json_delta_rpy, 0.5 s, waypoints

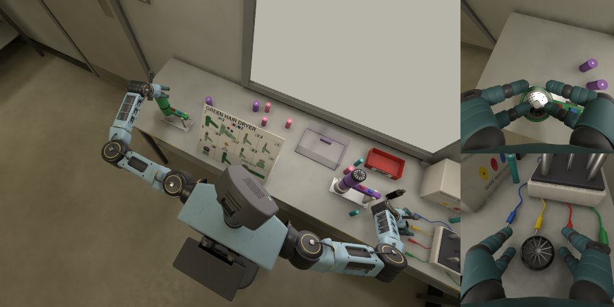R 454 -697 833, 20 -77 -60, -97 -26 0, 74, tips 19 -45 131, 19 45 131, -19 45 131, -19 -45 131. L 479 655 1019, 58 16 -80, 26 -97 0, 20, tips 19 18 109, 19 -18 109, -19 -18 109, -19 18 109. Base. Camera -50 -56 1997, 35 21 -91, 46 -89 -2

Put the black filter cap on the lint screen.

{"right": {"position": {"x": 0.4, "y": 0.1, "z": -2.9}, "rotation": {"roll": 0.1, "pitch": 0.1, "yaw": 0.0}, "grip": 0.52, "thumb": {"thumb_x": 0.0, "thumb_y": 10.9, "thumb_z": -0.5}, "index": {"index_x": 0.0, "index_y": -17.3, "index_z": -1.5}, "middle": {"middle_x": 0.0, "middle_y": -17.3, "middle_z": -1.5}, "ring": {"ring_x": 0.0, "ring_y": 17.3, "ring_z": -1.5}}, "left": {"position": {"x": 0.0, "y": 0.0, "z": 0.1}, "rotation": {"roll": -0.1, "pitch": 0.0, "yaw": 0.0}, "thumb": {"thumb_x": 0.0, "thumb_y": -0.1, "thumb_z": 0.1}, "index": {"index_x": 0.0, "index_y": -0.2, "index_z": 0.1}, "middle": {"middle_x": 0.0, "middle_y": 0.5, "middle_z": 0.1}, "ring": {"ring_x": 0.0, "ring_y": 0.2, "ring_z": 0.4}}, "base": {"forward": 0.0, "left": 0.1, "turn_left": 0.0}}
